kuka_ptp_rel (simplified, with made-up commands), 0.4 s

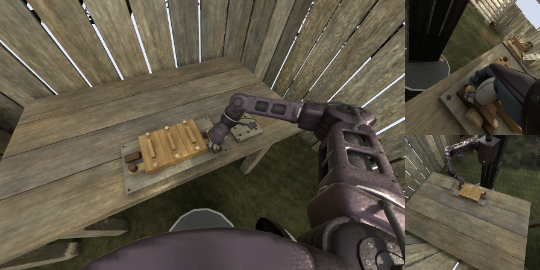R joints 78 44 -96 98 117 -67 -82, 408 -91 43, 0 0 -100, -57 82 0, 11, tips 13 29 104, 20 54 105, 4 51 105, -8 36 48, -19 35 43. Torso joints 646. Base. Camera 123 -7 536, 58 -4 -82, -7 -100 0

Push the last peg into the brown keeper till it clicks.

PTP_REL {A1 0.01, A2 0.04, A3 -0.01, A4 0.22, A5 -0.08, A6 0.10, A7 0.17}
GRIP(18.9)
SET_thumb({thumb_x -0.1, thumb_y -4.2, thumb_z -0.2})
SET_index({index_x 0.0, index_y 2.5, index_z 0.2})
SET_middle({middle_x -0.1, middle_y 2.4, middle_z 0.0})
SET_ring({ring_x 0.0, ring_y 0.2, ring_z 1.0})
